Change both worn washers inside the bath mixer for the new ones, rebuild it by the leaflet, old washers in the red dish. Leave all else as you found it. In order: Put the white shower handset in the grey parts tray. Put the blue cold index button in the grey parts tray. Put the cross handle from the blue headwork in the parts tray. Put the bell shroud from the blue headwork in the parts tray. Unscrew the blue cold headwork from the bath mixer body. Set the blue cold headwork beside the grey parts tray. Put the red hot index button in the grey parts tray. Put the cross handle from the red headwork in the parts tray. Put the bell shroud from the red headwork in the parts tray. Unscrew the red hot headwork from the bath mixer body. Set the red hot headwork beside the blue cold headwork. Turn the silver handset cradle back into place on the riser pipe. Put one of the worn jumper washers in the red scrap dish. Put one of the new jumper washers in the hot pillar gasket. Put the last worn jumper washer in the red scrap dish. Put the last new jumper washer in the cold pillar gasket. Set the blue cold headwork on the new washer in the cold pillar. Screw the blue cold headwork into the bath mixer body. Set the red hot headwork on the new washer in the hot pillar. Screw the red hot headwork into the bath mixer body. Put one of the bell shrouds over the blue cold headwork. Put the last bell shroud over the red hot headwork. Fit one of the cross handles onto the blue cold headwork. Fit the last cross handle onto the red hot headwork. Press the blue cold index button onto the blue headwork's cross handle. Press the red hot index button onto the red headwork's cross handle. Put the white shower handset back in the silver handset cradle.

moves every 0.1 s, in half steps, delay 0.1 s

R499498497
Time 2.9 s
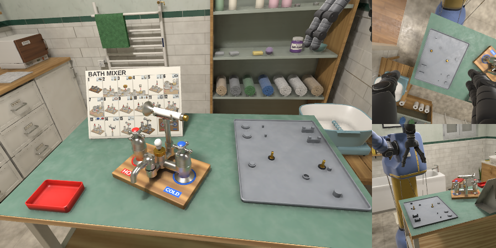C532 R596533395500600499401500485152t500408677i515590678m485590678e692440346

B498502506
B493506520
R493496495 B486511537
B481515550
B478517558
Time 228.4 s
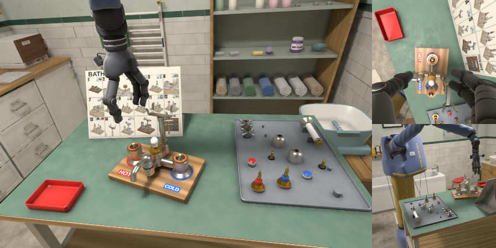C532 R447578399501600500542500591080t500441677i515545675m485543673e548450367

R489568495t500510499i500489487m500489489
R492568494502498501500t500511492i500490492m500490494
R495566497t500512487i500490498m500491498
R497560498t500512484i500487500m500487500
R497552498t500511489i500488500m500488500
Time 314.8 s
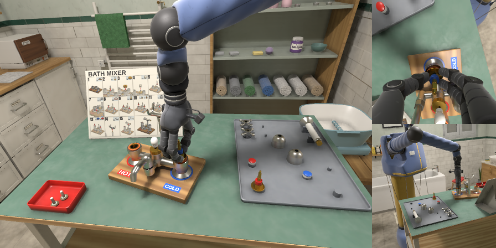C532 R485608381500600500435500424019t500479677i515520679m485521678e586481388

R498500496500596500500e507530507
R498498496500598500500
R497498498500598500500e505528506
R498498499499598502500
R498498499499598502500e507528505
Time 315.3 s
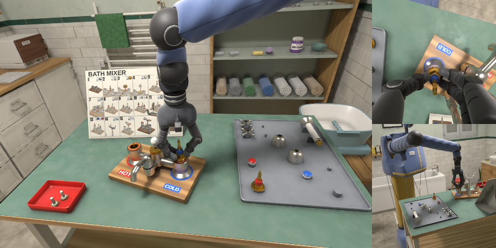C532 R485608381500600500400500506019t500479676i515520679m485521678e587488390

R498498499500596500500
R498498499500594500500e502526504
R498498499500578500500e500496500
R500498500500556500500e495462494
R500498500500530500500
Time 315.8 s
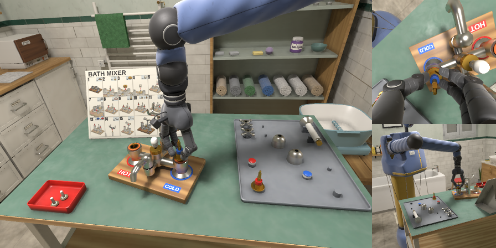C532 R484608381500600500439500580019t500479676i515520679m485521678e588492391

Re501490498
hold
hold
R499498497500500500500
hold
hold
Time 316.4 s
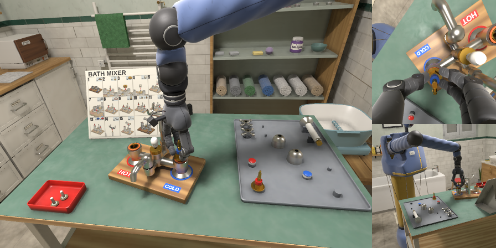C532 R484608381500600499451501587019t500479676i515520679m485521678e587488390

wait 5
R499498497500502500500t500510496i500492497m500492497
R500498500500504500500t500503499i500497499m500497499
R500498500500500500500t500499500i500501500m500501500
R500498500500494500500t500498500i500503500m500502500
R500498500502474501500t500497500i500504500m500504500
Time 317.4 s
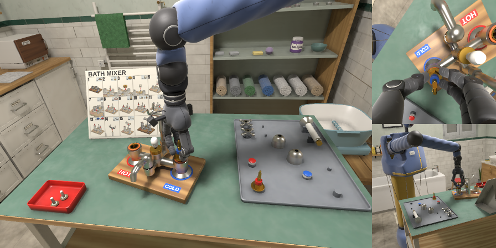C532 R484608381500600499452501588020t500478677i515521679m485521678e587488390

R498498499502452501500t500496500i500505500m500505500
R499498497501430498500t500494500i500506500m500505500e495482497
R498498496501412498500t500494500i500504500
R498496496500404500500t500497500e490474493
R499496497500404500500
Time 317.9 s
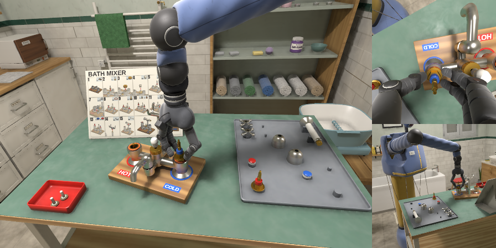C532 R485608381500600500415500552034t500471677i515527679m485527678e586484389

R499496497500404500500t500501500
R499498497500404500500e488474492
R498498499502402501500
R499498497502402501500
R499496497501404498500e487474491
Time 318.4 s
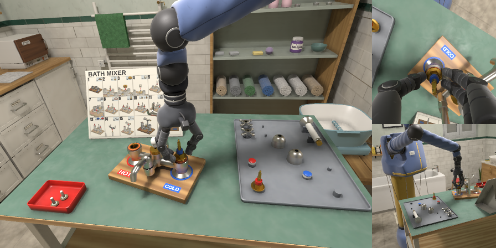C532 R485608381499600499407499463034t500471677i515528679m485528678e584476387

R498496496501404498500
R497496498500404500500e484470489
R498498499500404500500
R499496497502404501500
R499496497502402501500e485472487
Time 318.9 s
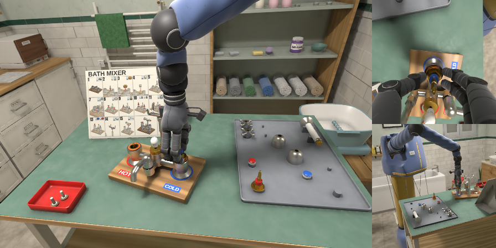C532 R484608381500600499473499404034t500471677i515528679m485528678e580468384

R498496499501402498500
R498496499501404498500
R499498497500404500500e483472486
R499496497502402501500
R499496497502400501500
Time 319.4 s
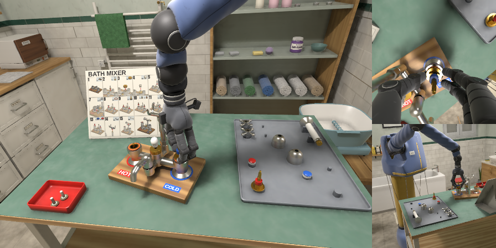C532 R485608381500600499560499420034t500471677i515528679m485528678e575459380

R499498497500400500500e476470481
R499498497500400500500
R498496496503398499500
R498496496503398499500e473472479
R499496497500400500500
